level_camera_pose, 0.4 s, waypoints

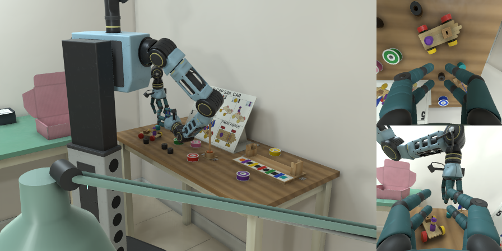R -130 554 1934, -51 -24 82, 86 -14 49, 28, tips 18 -22 131, 19 22 131, -19 23 131, -19 -22 131. L -159 579 2075, 4 100 7, -63 -3 78, 19, tips 19 18 131, 19 -17 131, -19 -17 131, -19 18 131. Base. Camera 719, 0 30 95, 100 0 0
R468638733449476582586486549028t500500500i500500500m500500500r500500500 L460645769504600507437497578019t500500500i500500500m500500500r500500500 B500500500

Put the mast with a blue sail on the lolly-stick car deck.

R468639734m500499500 L470637811513595530409499541021t500501500i500499500m500499500r500502500
